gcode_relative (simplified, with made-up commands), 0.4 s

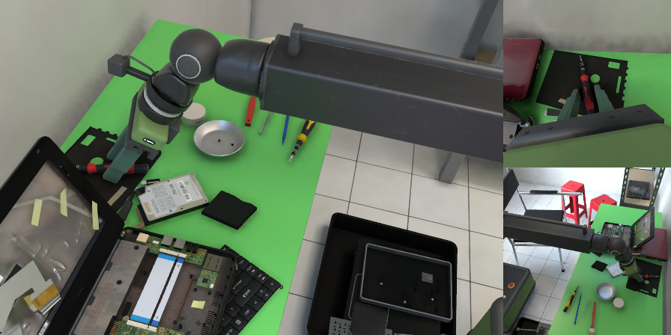R 1075 56 20, 50 17 -85, 31 -95 0, 34. Camera 737 583 674, 14 -67 -73, -96 -27 6

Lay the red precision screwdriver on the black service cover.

G91 G1 X-0.3 Y0.1 Z29.7 A0.0 B-0.2 C0.0 S33.9
